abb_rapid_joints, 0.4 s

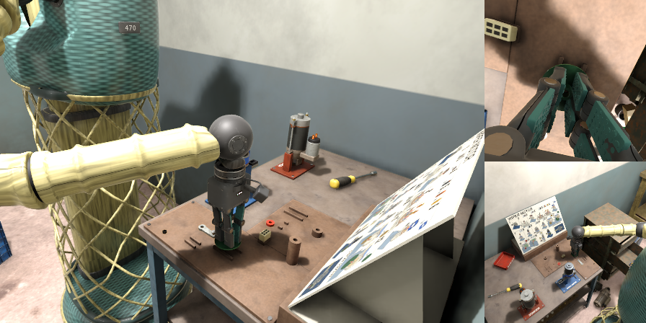R joints 43 33 116 107 52 97 62, 643 -62 47, 2 0 -100, 0 -100 0, 11. Torso joints 820. Base. Camera 1003 -466 490, -57 69 -43, 75 66 6
MoveAbsJ [43.2,32.8,116.1,107.4,51.5,96.8,62.5], vmax, fine, tool0;
g_MoveTo 11.0;
Set_torso [819.9];
Set_base [0.0,0.0,0.0];

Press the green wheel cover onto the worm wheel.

MoveAbsJ [39.2,36.0,107.5,124.0,23.7,92.7,75.5], vmax, fine, tool0;
g_MoveTo 0.0;
